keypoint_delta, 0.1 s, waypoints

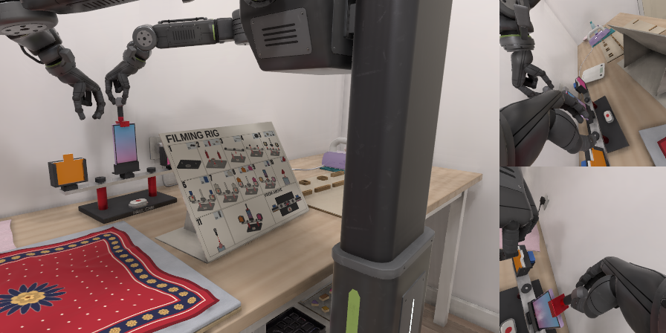R -389 27 1004, 1 100 1, -98 0 20, 15, tips 12 24 104, 18 52 105, 4 53 105, -9 36 47, -19 35 43. L -404 58 847, 1 100 -3, -45 -2 -89, 28, tips 13 -19 105, 20 -59 105, 5 -60 105, -8 -34 55, -18 -33 50. Base. Camera 356, 0 22 98, 100 -1 0

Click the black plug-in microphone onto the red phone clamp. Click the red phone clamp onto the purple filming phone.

R501495500485500503513500497t505533484i499482493m501483491r500499501l500500500 L500500499498499496503500504t500499500i500499501m500499500r500500500l500500499 B500500500
